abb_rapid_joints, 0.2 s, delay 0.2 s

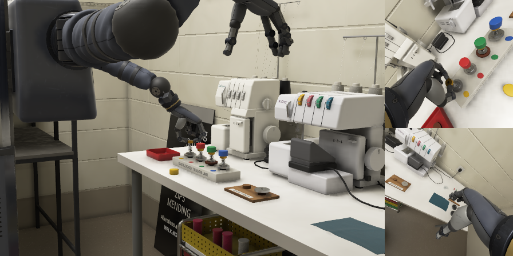R joints 92 91 -52 129 92 -92 39, 380 -362 1138, 0 0 -100, 100 0 0, 96, tips 15 -12 123, 21 106 124, 4 106 125, -13 107 122, -28 104 102. L joints 88 66 -113 100 63 -31 33, 556 321 818, 0 0 -100, -95 31 0, 8, tips 18 -31 106, 18 -62 108, 7 -45 64, -10 -42 58, -22 -41 52. Torso joints 657. Base. Camera -169 -1252 1134, 42 90 -15, 91 -42 1
T_ROB_R: MoveAbsJ [92.2,90.8,-51.9,129.3,92.4,-92.3,38.7], vmax, fine, tool0;
T_ROB_R: g_MoveTo 96.0;
T_ROB_R: Set_thumb [14.9,-12.0,123.1];
T_ROB_R: Set_index [21.1,105.7,124.2];
T_ROB_R: Set_middle [3.9,106.3,125.3];
T_ROB_R: Set_ring [-12.5,106.7,121.6];
T_ROB_R: Set_little [-28.2,104.4,102.2];
T_ROB_L: MoveAbsJ [88.0,65.7,-113.5,100.4,63.3,-31.4,33.0], vmax, fine, tool0;
T_ROB_L: g_MoveTo 7.6;
T_ROB_L: Set_thumb [18.0,-30.8,106.4];
T_ROB_L: Set_index [18.0,-62.0,108.0];
T_ROB_L: Set_middle [6.7,-44.8,64.2];
T_ROB_L: Set_ring [-10.0,-42.0,57.6];
T_ROB_L: Set_little [-21.6,-41.4,52.1];
Set_torso [656.9];
Set_base [0.0,0.0,0.0];

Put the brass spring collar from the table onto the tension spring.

T_ROB_L: MoveAbsJ [86.3,65.0,-113.4,99.4,61.7,-30.1,34.0], vmax, fine, tool0;
T_ROB_L: g_MoveTo 0.0;
T_ROB_L: Set_thumb [17.7,-33.6,105.1];
T_ROB_L: Set_index [18.4,-56.9,105.8];
T_ROB_L: Set_middle [6.7,-44.9,64.2];
T_ROB_L: Set_ring [-10.4,-41.5,58.3];
T_ROB_L: Set_little [-20.7,-40.6,52.6];
